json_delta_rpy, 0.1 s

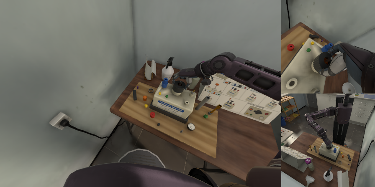R 495 -160 219, -1 0 -100, 54 84 -1, 53, tips 13 8 104, 20 74 105, 5 73 105, -8 36 48, -18 35 43. Base. Camera 124 7 610, 59 8 -80, 12 -99 0

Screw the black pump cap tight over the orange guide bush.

{"arm": {"position": {"x": -0.3, "y": 0.1, "z": -2.6}, "grip": 0.48}}
